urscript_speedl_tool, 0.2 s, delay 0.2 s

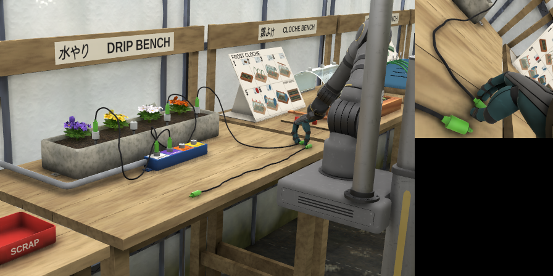R 353 567 2068, 4 100 2, -61 1 79, 24, tips 13 20 104, 20 57 105, 5 57 105. Base. Camera 580, 1 26 96, 100 -3 0

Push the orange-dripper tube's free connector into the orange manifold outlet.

speedl(in_tool([0.000, 0.000, 0.000, 0.00, 0.00, 0.00]), a=5)
rq_move(224)
set_thumb([0.000, 0.011, 0.000])
set_index([0.001, -0.016, -0.003])
set_middle([0.000, -0.017, 0.000])
set_base([0.000, 0.000, 0.00])
